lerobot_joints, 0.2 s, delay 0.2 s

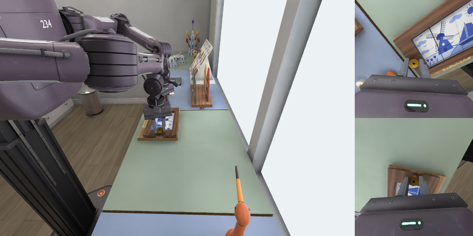R joints 83 -15 -105 74 -75 -3 73, 369 151 51, 0 0 -100, -96 -28 0, 26. L joints 83 78 -105 113 -70 -10 -94, 370 361 52, 0 0 -100, -61 -79 0, 26. Torso joints 709. Base. Camera 494 -423 482, -6 84 -54, 100 5 -4
{"right_j1.pos": 82.7, "right_j2.pos": -15.0, "right_j3.pos": -104.9, "right_j4.pos": 73.9, "right_j5.pos": -75.2, "right_j6.pos": -3.4, "right_j7.pos": 72.9, "right_grip.pos": 24, "left_j1.pos": 82.8, "left_j2.pos": 78.5, "left_j3.pos": -104.7, "left_j4.pos": 113.4, "left_j5.pos": -70.2, "left_j6.pos": -9.9, "left_j7.pos": -94.1, "left_grip.pos": 23, "t1.pos": 708.6, "forward.pos": 0.0, "left.pos": 0.0, "turn_left.pos": 0.0}

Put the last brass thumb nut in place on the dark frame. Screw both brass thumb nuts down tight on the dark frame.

{"right_j1.pos": 81.8, "right_j2.pos": -14.9, "right_j3.pos": -104.5, "right_j4.pos": 73.6, "right_j5.pos": -75.8, "right_j6.pos": -4.3, "right_j7.pos": 121.7, "right_grip.pos": 15, "left_j1.pos": 83.4, "left_j2.pos": 78.2, "left_j3.pos": -106.1, "left_j4.pos": 113.1, "left_j5.pos": -69.5, "left_j6.pos": -9.9, "left_j7.pos": -133.0, "left_grip.pos": 14, "t1.pos": 710.3, "forward.pos": -0.2, "left.pos": 0.2, "turn_left.pos": 0.0}
